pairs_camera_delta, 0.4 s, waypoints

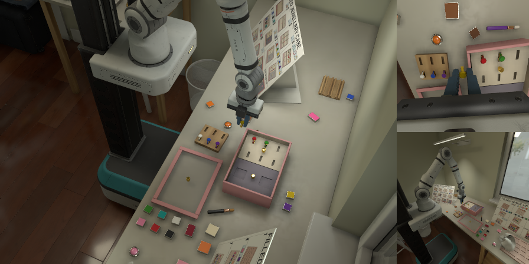R 155 -35 1459, -1 60 80, 90 35 -25, 14. Base. Camera 1279, 0 -60 -80

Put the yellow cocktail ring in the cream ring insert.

position x=+119 y=+52 z=-18 rotation rx=+0.2 ry=-1.3 rz=-2.0 grip=-7 | base forward=+0 left=+0 turn_left=+0.0
